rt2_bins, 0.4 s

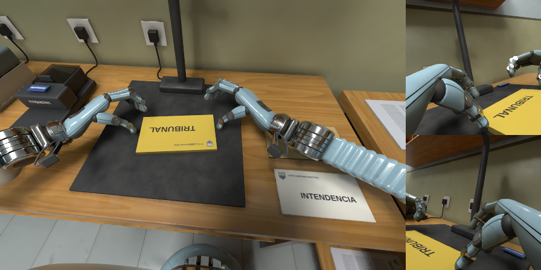R 512 -1 57, 6 68 -73, 75 46 49, 76, tips 22 45 128, 25 138 127, 6 138 127, -11 139 122, -27 141 106. L 468 230 50, 17 -62 -76, -83 32 -45, 51, tips 21 -57 128, 25 -124 127, 6 -125 127, -11 -125 122, -28 -128 106. Camera 159 7 407, 60 6 -80, 9 -100 0

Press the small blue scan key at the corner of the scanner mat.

0 184 122 152 127 131 115 64 123 123 127 128 128 128 128 128 128 128 128 128 128 128 128 135 155 180 134 118 157 126 124 130 128 128 128 128 128 128 128 128 128 128 128 128 128
